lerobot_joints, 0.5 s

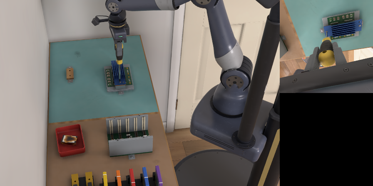R joints -15 30 72 0 77 149, 525 131 221, 1 1 -100, 73 -69 0, 31. Torso joints 482. Base. Camera -256 1214 1245, 38 -61 -69, -85 -53 0
{"j1.pos": -15.5, "j2.pos": 30.3, "j3.pos": 72.0, "j4.pos": 0.5, "j5.pos": 77.1, "j6.pos": 148.7, "grip.pos": 28, "t1.pos": 481.5, "forward.pos": 0.0, "left.pos": 0.0, "turn_left.pos": 0.0}

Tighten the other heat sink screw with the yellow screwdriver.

{"j1.pos": -15.6, "j2.pos": 29.9, "j3.pos": 72.5, "j4.pos": 0.4, "j5.pos": 77.3, "j6.pos": 82.3, "grip.pos": 0, "t1.pos": 481.6, "forward.pos": 0.0, "left.pos": 0.0, "turn_left.pos": 0.0}
